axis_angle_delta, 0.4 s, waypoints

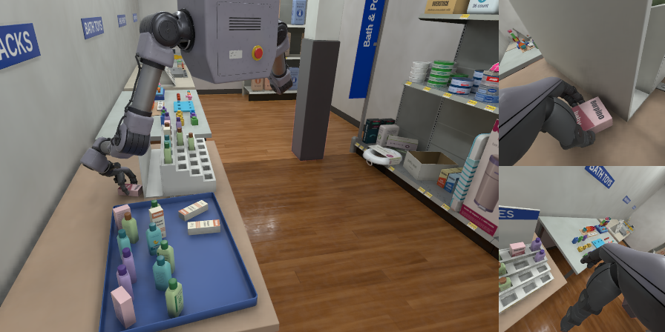R 432 -249 468, 0 0 -100, 100 0 0, 96, tips 15 -12 123, 26 105 124, 5 106 125, -16 106 122, -40 102 103. L 327 305 29, -22 -22 -95, -70 71 0, 48, tips 15 -16 124, 23 -79 125, 5 -79 125, -11 -40 63, -27 -38 56. Base. Camera -920 644 742, 70 -57 -44, -62 -78 3

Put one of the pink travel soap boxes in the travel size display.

right position: 0.0 0.1 0.0
left position: -0.5 4.8 1.7; rotation: 0.01 0.00 -1.00 14.1; gripper: 3.4; thumb: 0.1 -1.2 -0.2; index: -0.1 0.7 -0.1; middle: 0.0 0.7 -0.2; ring: 0.0 0.0 -0.4; little: 0.0 -0.1 -0.3
base: 0.0 0.0 0.0
